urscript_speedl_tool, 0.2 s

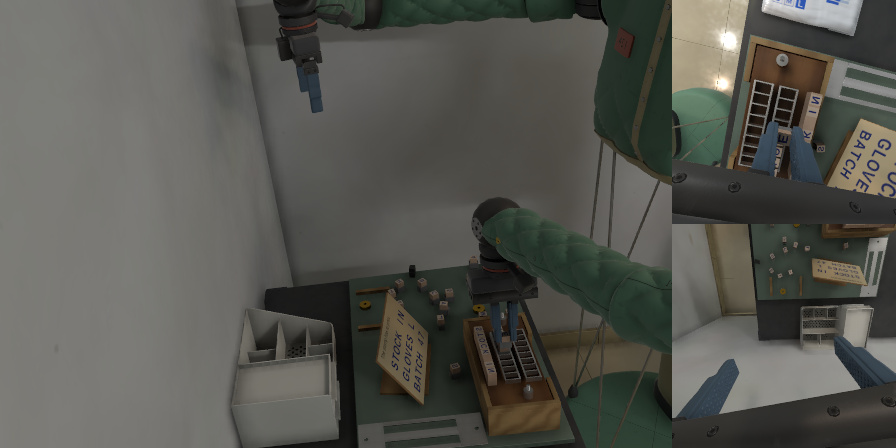R -106 433 1212, 0 100 0, 22 0 -98, 110. L 194 816 931, 0 98 -21, -100 0 -2, 15. Camera 961, -7 51 86, 99 13 0

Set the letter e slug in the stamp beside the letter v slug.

speedl(in_tool([-0.005, 0.002, 0.003, 0.00, 0.00, 0.00]), a=5) # right
rq_move(0) # right
speedl(in_tool([-0.005, -0.006, 0.017, 0.00, 0.00, 0.00]), a=5) # left
rq_move(232) # left
